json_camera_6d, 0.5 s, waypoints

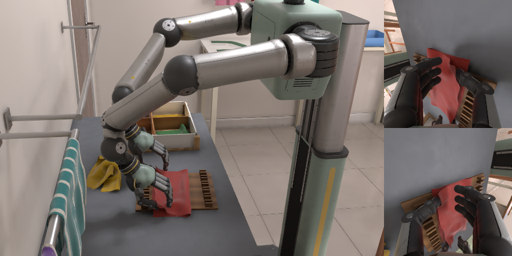R -115 136 1435, 55 76 36, 84 -51 -20, 26, tips 0 -23 144, 23 21 147, 0 21 147, -23 21 147. L -93 227 1258, 55 72 42, -83 51 21, 26, tips 0 23 145, 23 -21 146, 0 -21 147, -23 -21 147. Base. Camera 800, 3 -90 -44
{"right": {"position": [-0.115, 0.136, 1.435], "rotation": [-0.033, -0.409, 0.912, 0.837, -0.510, -0.198], "gripper": 0.026, "thumb": [0.000, -0.023, 0.144], "index": [0.023, 0.021, 0.147], "middle": [0.000, 0.021, 0.147], "ring": [-0.023, 0.021, 0.147]}, "left": {"position": [-0.093, 0.227, 1.258], "rotation": [0.059, 0.468, -0.882, -0.833, 0.509, 0.214], "gripper": 0.026, "thumb": [0.000, 0.023, 0.145], "index": [0.023, -0.021, 0.146], "middle": [0.000, -0.021, 0.147], "ring": [-0.023, -0.021, 0.147]}, "base": [0.000, 0.000, 0.000]}

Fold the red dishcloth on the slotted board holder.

{"right": {"position": [-0.133, 0.119, 1.426], "rotation": [-0.031, -0.405, 0.914, 0.896, -0.416, -0.154], "gripper": 0.026, "thumb": [0.000, -0.023, 0.145], "index": [0.023, 0.021, 0.147], "middle": [0.000, 0.021, 0.147], "ring": [-0.023, 0.020, 0.147]}, "left": {"position": [-0.117, 0.210, 1.249], "rotation": [0.055, 0.469, -0.882, -0.893, 0.418, 0.167], "gripper": 0.026, "thumb": [0.000, 0.023, 0.145], "index": [0.023, -0.020, 0.147], "middle": [0.000, -0.021, 0.146], "ring": [-0.023, -0.021, 0.147]}, "base": [0.000, 0.000, 0.000]}
